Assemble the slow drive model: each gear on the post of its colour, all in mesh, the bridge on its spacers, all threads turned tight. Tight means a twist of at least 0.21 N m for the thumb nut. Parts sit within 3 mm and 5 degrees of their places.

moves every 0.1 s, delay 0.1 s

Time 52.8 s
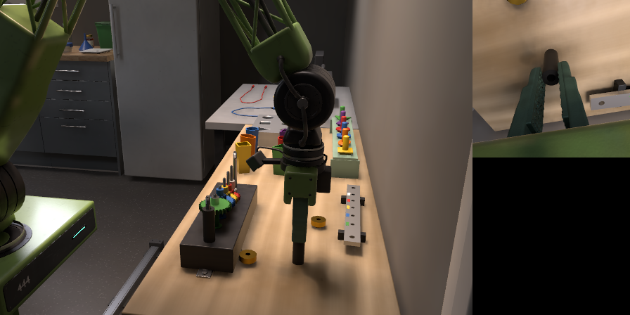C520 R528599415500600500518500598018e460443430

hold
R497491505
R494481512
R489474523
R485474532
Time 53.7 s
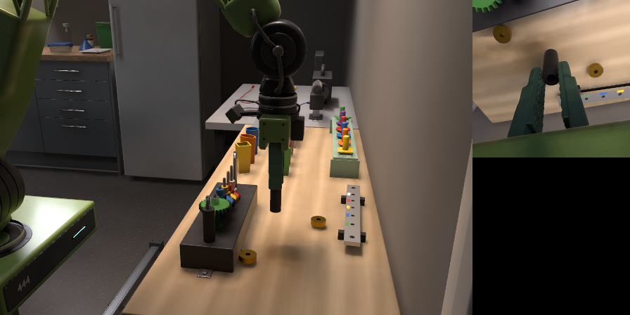C520 R518582435500600499518501598018e443433441

R481476539
R481477540
R480478540
R481480540
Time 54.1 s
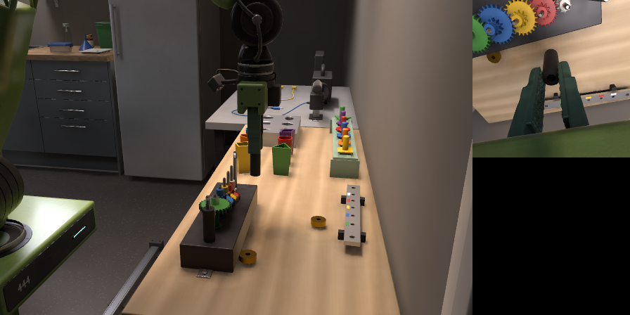C520 R509572452501600500518500598018e428427449

R482482538
R483486535
R488496524
R495506512
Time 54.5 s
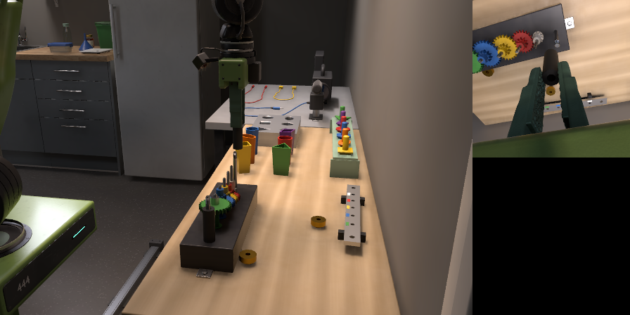C520 R501565468501600500518500598018e416424455

hold
R499502501
hold
hold
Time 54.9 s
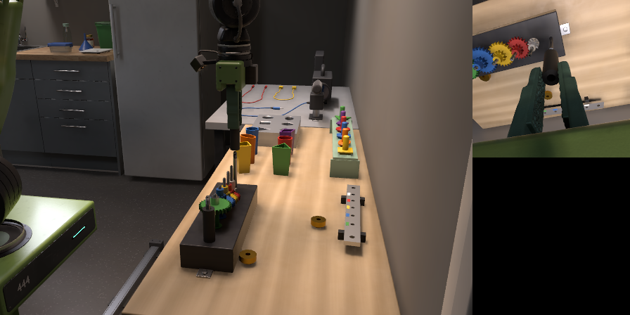C520 R500567469500600500518500598018e417424456

R500502500
R500503500
R500504500
R500503500
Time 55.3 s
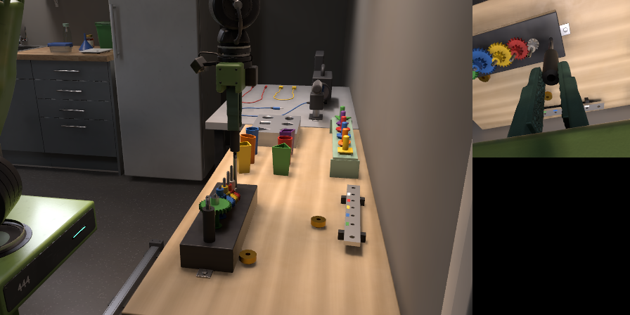C520 R500567469500600500518500598018e417424456

R500504500
R500504500
hold
hold
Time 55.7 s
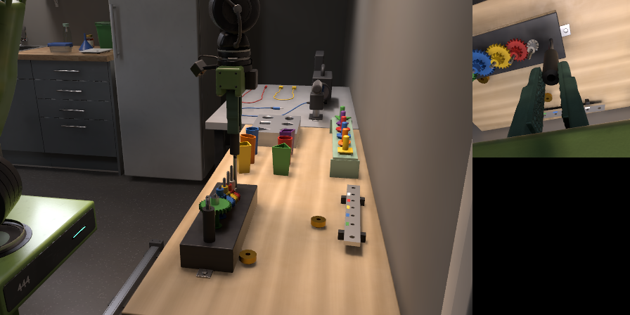C520 R500569469500600500518500598018e418425456

hold
R500511500
R500523500
R501530500
R500531500
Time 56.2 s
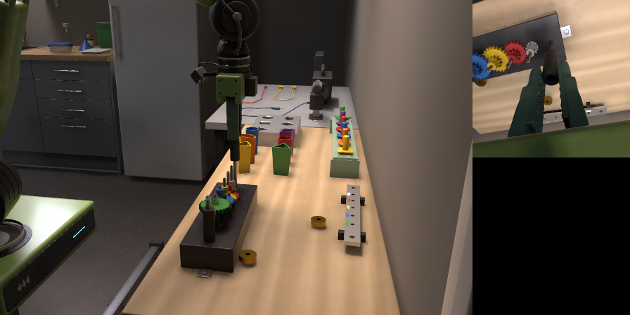C520 R500574469500600500518500598018e422426457

R500529500
R500524500
R500514500
R500506500
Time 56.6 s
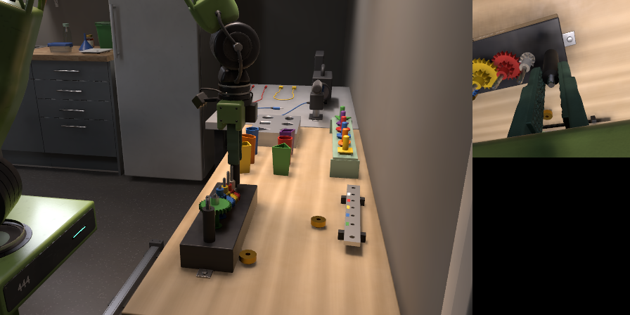C520 R500586469500600500518500598018e433429459

hold
hold
hold
R500500500500500500510
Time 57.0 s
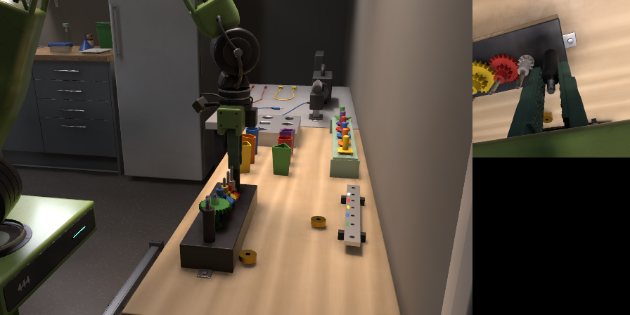C520 R500588469500600500518500598018e434430459

hold
hold
hold
R500494500500498500500
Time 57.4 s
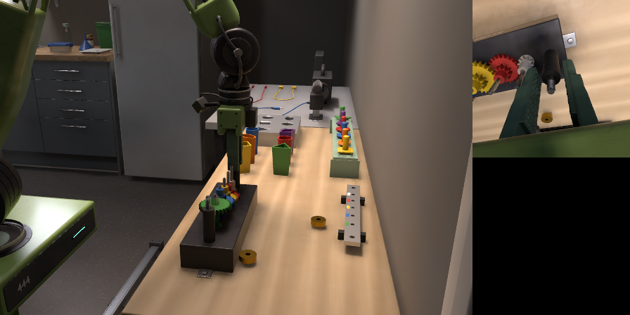C520 R500588469500600500518500598028e434430459

R500482500500495500500
R505470498500488500500
R516464495500478500500
R529472490500472500500
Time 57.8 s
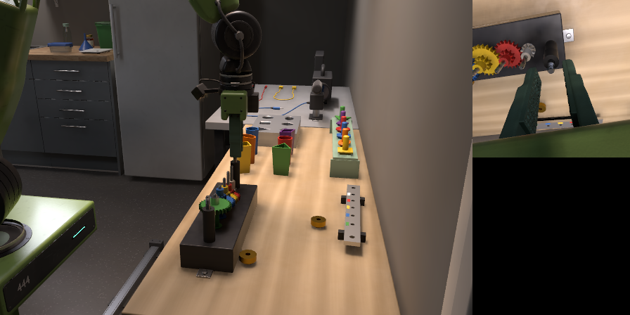C520 R502578469500600500504500600028e428428458

R541487487500471500500
R547503485500471500500
R548512485499471500500
R546517485499470499512
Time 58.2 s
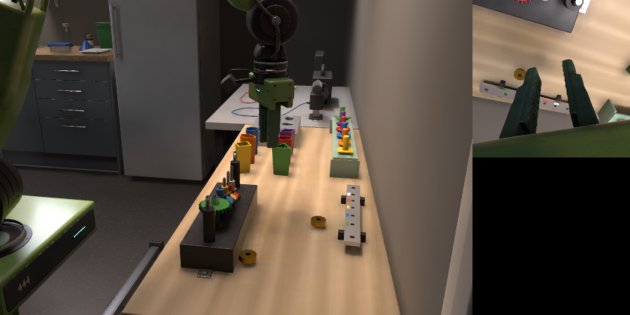C520 R520574463500600500460500592028e435430455

R545521486500470499500
R544523486500471500521
R544524487500471500500
R542526487500471499516
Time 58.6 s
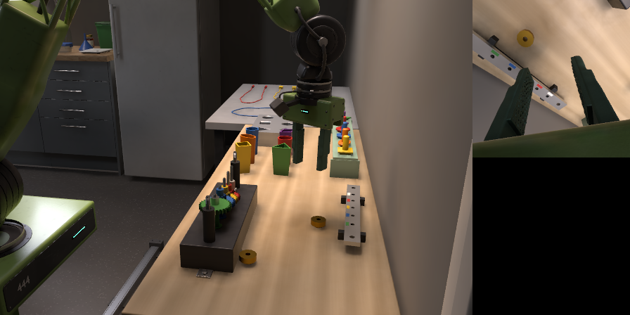C520 R540583458499600500424499565052e454439453

R539528487500471499500
R533526490499475499509
R523522493499481499500
R512514496500488499500
